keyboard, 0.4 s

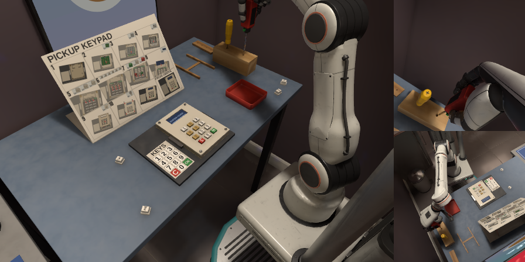R 201 440 1038, -1 100 -1, 66 1 75, 36, tips 21 38 176, 34 96 178, 8 94 178, -14 61 80, -31 60 72. Base. Camera 1542, 1 73 69, 100 -1 0

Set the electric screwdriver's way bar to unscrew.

> d1 r1 s1 x15
